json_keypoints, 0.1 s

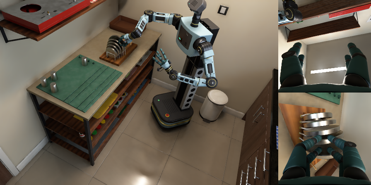R 602 -277 1038, 49 -51 -71, 49 -52 70, 13, tips 19 -14 131, 19 15 131, -19 14 131, -19 -15 131. L 429 132 1167, 51 -58 64, 63 76 18, 112, tips 19 66 131, 19 -66 131, -19 -66 131, -19 66 131. Base. Camera 1136 1332 2128, -31 -63 -72, -93 35 10
{"right": {"points": [543.7, -215.5, 1123.0, 594.1, -268.1, 1026.2, 610.0, -285.1, 1049.3], "thumb": [18.7, -14.2, 131.3], "index": [18.6, 14.8, 131.0], "middle": [-18.6, 14.2, 131.4], "ring": [-18.6, -14.9, 131.1]}, "left": {"points": [367.7, 201.8, 1091.0, 470.4, 182.0, 1179.3, 387.5, 82.6, 1155.2], "thumb": [18.6, 66.1, 131.1], "index": [18.6, -66.1, 131.0], "middle": [-18.6, -66.1, 131.0], "ring": [-18.6, 66.1, 131.0]}, "base": [0.0, 0.0, 0.000]}

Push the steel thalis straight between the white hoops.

{"right": {"points": [559.1, -195.7, 1120.8, 609.8, -248.6, 1024.4, 626.0, -265.3, 1047.7], "index": [18.6, 15.3, 131.1], "middle": [-18.6, 14.1, 131.4], "ring": [-18.6, -15.4, 131.2]}, "left": {"points": [368.2, 202.1, 1090.7, 470.9, 182.2, 1179.0, 388.0, 82.8, 1154.9], "thumb": [18.6, 66.1, 131.0], "index": [18.6, -66.2, 131.0], "middle": [-18.6, -66.2, 131.0], "ring": [-18.6, 66.2, 131.0]}, "base": [0.2, 0.1, 0.000]}
